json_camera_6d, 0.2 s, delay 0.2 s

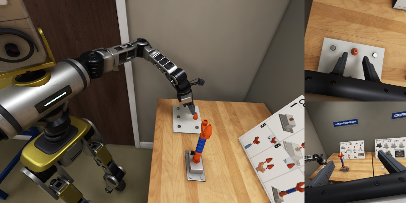R -324 53 126, 99 0 15, 13 56 -82, 110. L 212 40 817, 45 73 52, -13 63 -77, 38. Base. Camera 624, -1 -77 -64
{"right": {"position": [-0.324, 0.053, 0.126], "rotation": [0.079, -0.831, -0.551, 0.125, 0.557, -0.821], "gripper": 0.110}, "left": {"position": [0.212, 0.040, 0.817], "rotation": [0.885, -0.275, -0.375, -0.129, 0.630, -0.766], "gripper": 0.038}, "base": [0.000, 0.000, 0.000]}

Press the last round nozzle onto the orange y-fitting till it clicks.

{"right": {"position": [-0.324, 0.053, 0.126], "rotation": [0.079, -0.831, -0.551, 0.125, 0.557, -0.821], "gripper": 0.110}, "left": {"position": [0.223, 0.058, 0.830], "rotation": [0.885, -0.275, -0.375, -0.129, 0.630, -0.766], "gripper": 0.038}, "base": [0.000, 0.000, 0.000]}
